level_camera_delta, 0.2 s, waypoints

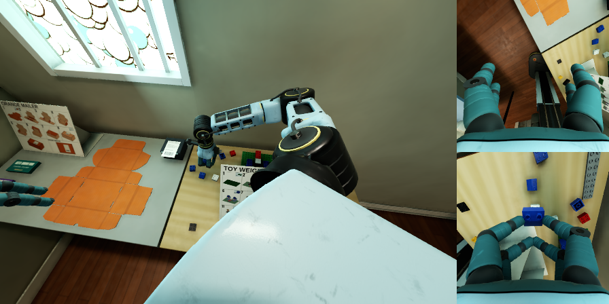R -88 598 378, -1 100 1, 33 -1 94, 24, tips 19 -19 129, 19 21 130, -19 5 125, -19 -5 125. L -412 297 55, 0 100 0, 62 0 79, 112, tips 19 66 131, 19 -66 131, -19 -66 131, -19 66 131. Base. Head -52 54. Camera 1563, 0 81 59, 100 0 0

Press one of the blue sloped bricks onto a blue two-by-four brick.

R531490513500551499486t500530485i500455471m500474481r500526481 L500500500500500500500 B500500500 E501500
